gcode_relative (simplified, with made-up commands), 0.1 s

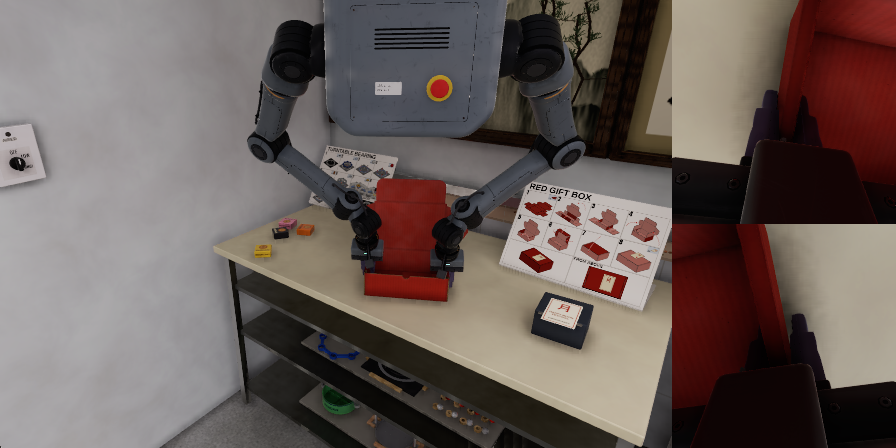R 267 -141 822, 34 -7 -94, -5 -100 6, 16. L 278 101 841, 37 -1 -93, -3 -100 0, 13. Base. Camera -976 5 1533, 91 14 -39, 15 -99 -2

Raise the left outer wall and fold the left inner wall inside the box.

T1 G91 G1 X0.0 Y0.0 Z0.0 A0.0 B0.0 C0.0 S13.0
T2 G91 G1 X0.0 Y0.0 Z0.0 A0.0 B0.0 C0.0 S9.5
